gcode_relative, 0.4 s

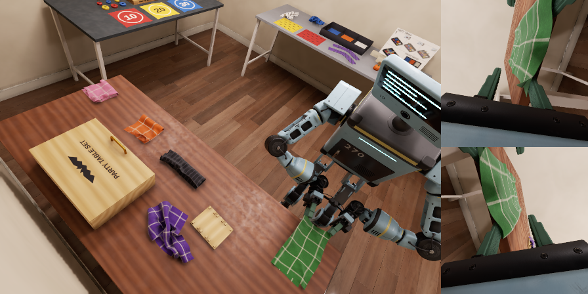R 437 -34 22, 97 22 -11, 11 1 99, 50. L 439 81 23, 97 -21 -10, -11 -1 -99, 49. Base. Camera 1169 -207 1005, -57 -30 -76, -64 75 19

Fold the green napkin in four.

T1 G91 G1 X-0.4 Y0.5 Z-3.4 A0.0 B0.0 C0.0 S43.7
T2 G91 G1 X0.3 Y0.0 Z-3.4 A0.0 B0.0 C0.0 S43.2
